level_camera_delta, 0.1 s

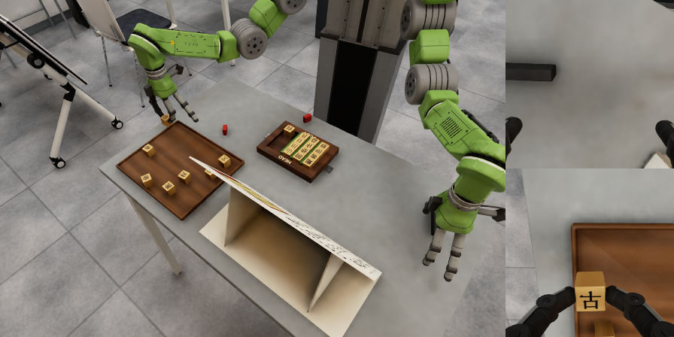R -314 707 827, 0 100 0, 78 0 -63, 126, tips 18 -103 129, 18 104 128, -18 19 147, -18 -19 147. L 374 719 371, 0 100 0, -30 0 -95, 126, tips 18 99 131, 18 -103 128, -18 -68 146, -18 68 146. Base. Camera 782, -5 77 64, 100 6 0

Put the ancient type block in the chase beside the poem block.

R516492491501481499500t500500500i500500500m500492498r500508498 L500500500t500500500i500500500m500500500r500499500 B500500500
